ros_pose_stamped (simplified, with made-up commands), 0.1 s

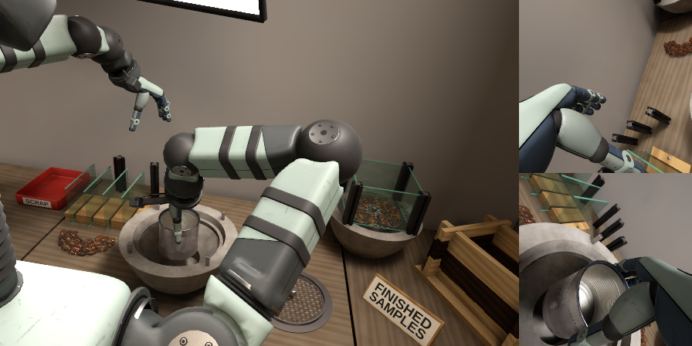R 457 -77 992, 2 0 -100, 97 25 2, 81, tips 12 -9 103, 18 92 102, 4 87 105, -10 83 102. L 600 35 1162, 1 1 -100, -87 50 -1, 81, tips 13 10 103, 18 -89 104, 3 -89 105, -11 -90 102. Base. Camera -181 -263 1490, 88 4 -47, 10 -99 11
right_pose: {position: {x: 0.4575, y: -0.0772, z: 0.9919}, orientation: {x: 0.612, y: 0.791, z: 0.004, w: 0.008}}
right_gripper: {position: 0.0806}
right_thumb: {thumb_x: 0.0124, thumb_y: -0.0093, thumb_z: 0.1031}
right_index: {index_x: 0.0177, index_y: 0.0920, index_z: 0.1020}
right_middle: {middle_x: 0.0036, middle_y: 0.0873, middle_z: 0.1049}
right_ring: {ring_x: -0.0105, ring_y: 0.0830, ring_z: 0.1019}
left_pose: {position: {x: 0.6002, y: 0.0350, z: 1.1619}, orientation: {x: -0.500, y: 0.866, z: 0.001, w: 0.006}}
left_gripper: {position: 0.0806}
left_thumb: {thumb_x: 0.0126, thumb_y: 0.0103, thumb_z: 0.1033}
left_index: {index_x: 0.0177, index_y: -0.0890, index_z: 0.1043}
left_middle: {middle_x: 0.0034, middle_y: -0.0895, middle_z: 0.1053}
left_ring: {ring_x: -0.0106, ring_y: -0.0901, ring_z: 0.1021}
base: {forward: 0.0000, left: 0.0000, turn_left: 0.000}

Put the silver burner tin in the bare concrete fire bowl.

right_pose: {position: {x: 0.4572, y: -0.0777, z: 0.9862}, orientation: {x: 0.612, y: 0.791, z: -0.001, w: 0.007}}
right_gripper: {position: 0.0711}
right_thumb: {thumb_x: 0.0092, thumb_y: 0.0023, thumb_z: 0.1042}
right_index: {index_x: 0.0168, index_y: 0.0772, index_z: 0.1061}
right_middle: {middle_x: 0.0042, middle_y: 0.0711, middle_z: 0.1050}
right_ring: {ring_x: -0.0097, ring_y: 0.0792, ring_z: 0.1023}
left_pose: {position: {x: 0.6004, y: 0.0350, z: 1.1617}, orientation: {x: -0.500, y: 0.866, z: 0.001, w: 0.006}}
